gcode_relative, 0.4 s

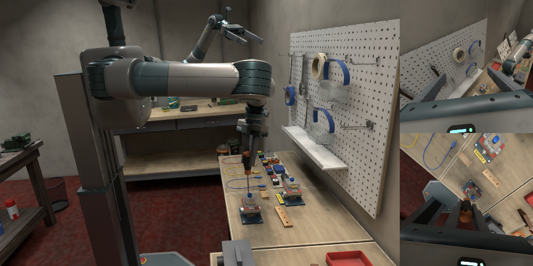R 521 -65 235, -17 -10 -98, 57 -82 -1, 32. L 624 314 693, 63 -63 -46, -71 -71 0, 128. Base. Camera 364 -1041 700, -3 95 -32, 100 0 -9

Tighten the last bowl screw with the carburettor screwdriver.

T1 G91 G1 X0.4 Y0.5 Z-5.1 A-0.1 B0.0 C-5.0 S23.3
T2 G91 G1 X-0.2 Y-0.3 Z0.2
